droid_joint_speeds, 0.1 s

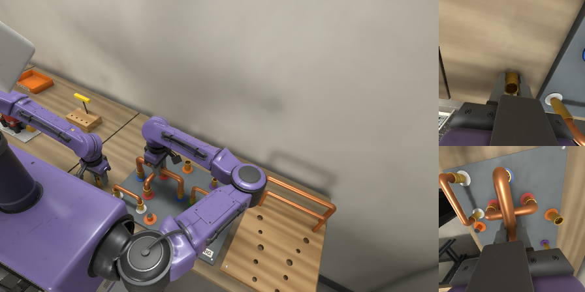R joints 88 28 85 110 -61 -103 25, 417 -34 989, 0 0 -100, 100 -3 0, 21. L joints 98 56 50 132 -90 -74 101, 331 190 874, 0 0 -100, 0 -100 0, 28. Torso joints 822. Base. Camera -39 -369 1741, 66 18 -73, 40 -91 14

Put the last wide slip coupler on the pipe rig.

[0.00, 0.00, 0.00, 0.01, -0.01, 0.01, 0.01, 0.66, 0.00, 0.00, 0.00, 0.01, -0.01, 0.00, 0.01, 0.80, 0.000, 0.000, 0.000, 0.00]
